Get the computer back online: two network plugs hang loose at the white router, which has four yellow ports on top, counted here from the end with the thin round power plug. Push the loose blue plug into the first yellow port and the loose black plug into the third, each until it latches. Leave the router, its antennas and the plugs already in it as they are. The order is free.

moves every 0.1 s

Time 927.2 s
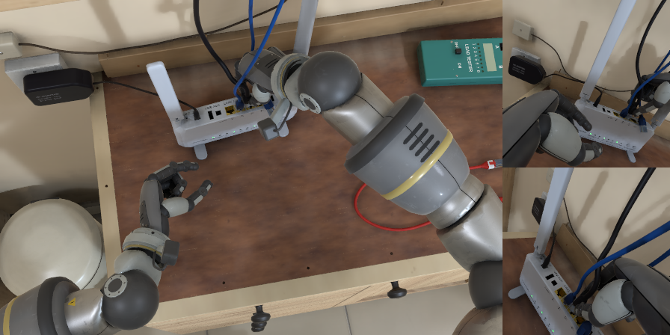C573 R498703339487599493438497579000t511533604i513548606m505538552r491536547l482535543e573673268 L480706309573542554559500420010t512476605i513445606m505464562r492466555l482468550e392704235

R500504500
R500503501
R499503502
R500502502
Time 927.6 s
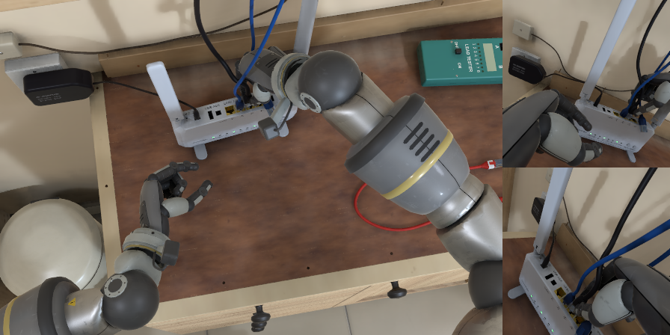C573 R498703339487599493438497579000t511533604i513548606m505538552r491536547l482535543e573673268 L480706309573542554559500420010t512476605i513445606m505464562r492466555l482468550e392704235

R500501501
R500501502
R501501502
R501500502
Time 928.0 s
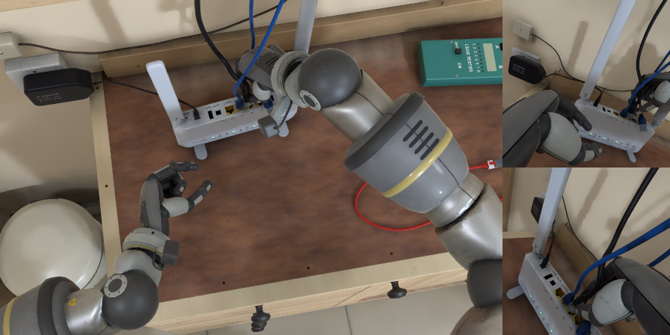C573 R498703339487599493438497579000t511533604i513548606m505538552r491536547l482535543e572673269 L480706309573542554559500420010t512476605i513445606m505464562r492466555l482468550e392704235

R501501502
R501503501
hold
R500504501
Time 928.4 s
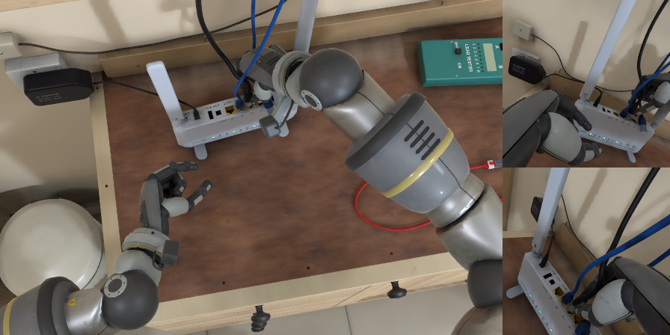C573 R499703339487599493438497579000t511533604i513548606m505538552r491536547l482535543e572673268 L480706309573542554559500420010t512476605i513445606m505464562r492466555l482468550e392704235

hold
R500504501
R501505500
hold
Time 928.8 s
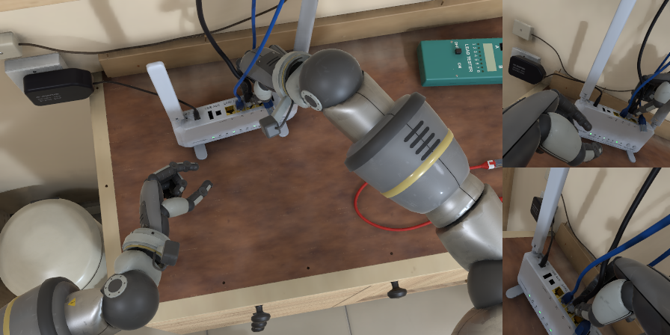C573 R499703339487599494438497579000t511533604i513548606m505538552r491536547l482535543e573673268 L480706309573542554559500420010t512476605i513445606m505464562r492466555l482468550e392704235

hold
R500506500
hold
hold
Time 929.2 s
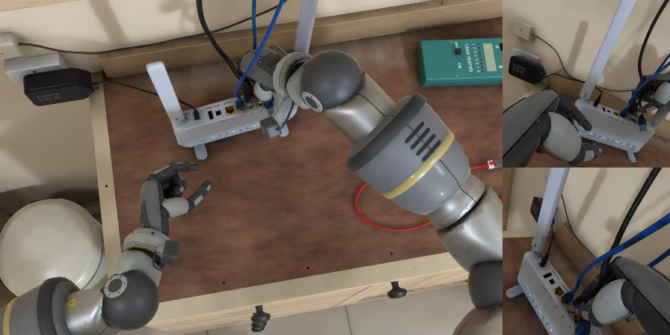C573 R499703339486599494438496579000t511533604i513548606m505538552r491536547l482535543e573673268 L480706309573542554559500420010t512476605i513445606m505464562r492466555l482468550e392704235

hold
R500507500500500500500
R501508500
R501509499
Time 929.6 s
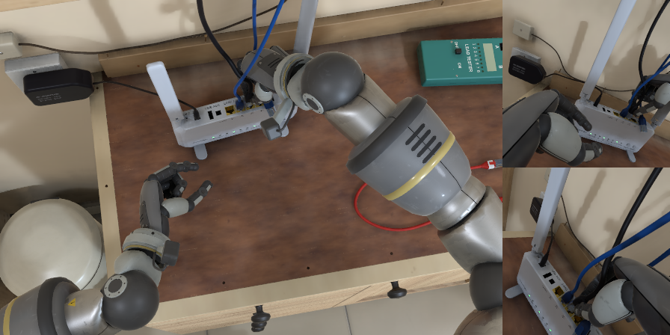C573 R499703339486599495439495579000t511533604i513548606m505538552r491536547l482535543e573673268 L480706309573542554559500420010t512476605i513445606m505464562r492466555l482468550e392704235

R500510500499500499500
R500511500500500499500
R500512499
hold
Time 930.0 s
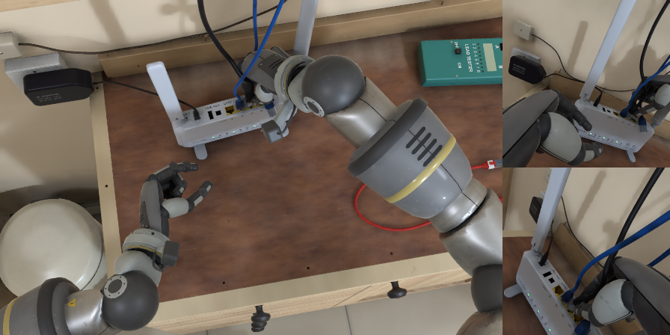C573 R499703339486599496439494579000t511533604i513548606m505538552r491536547l482535543e574674267 L480706309573542554559500420010t512476605i513445606m505464562r492466555l482468550e392704235

R500513499499500499500
R500513499499500500500
R500513499499500500500
hold
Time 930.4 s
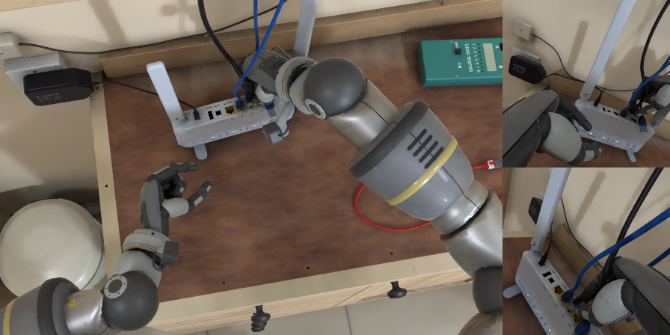C573 R499703339485599497439493579000t511533604i513548606m505538552r491536547l482535543e574674267 L480706309573542554559500420010t512476605i513445606m505464562r492466555l482468550e392704235

R500512499
R500510499
R499508499
R499507499
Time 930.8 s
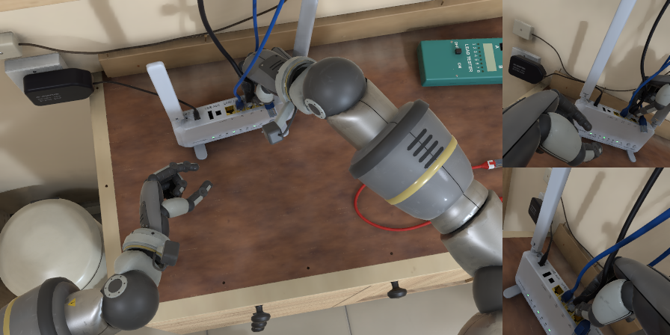C573 R499703339485599497439493579000t511533604i513548606m505538552r491536547l482535543e574674267 L480707309573542554559500420010t512476605i513445606m505464562r492466555l482468550e392704235

R500507499
R500506499
hold
hold
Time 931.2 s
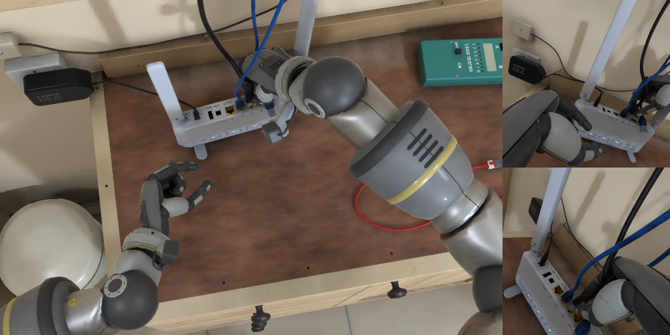C573 R499703339485599497439493579000t511533604i513548606m505538552r491536547l482535543e574674267 L480706309573542554559500420010t512476605i513445606m505464562r492466555l482468550e392704235

R500505499
hold
R500504500
R499504500
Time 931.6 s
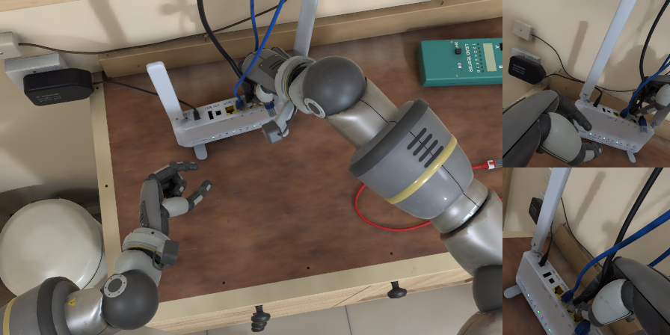C573 R499703339485599497439494579000t511533604i513548606m505538552r491536547l482535543e574674267 L480706309573542554559500420010t512476605i513445606m505464562r492466555l482468550e392704235

R500504500
R501502500
R502503500
R501503500
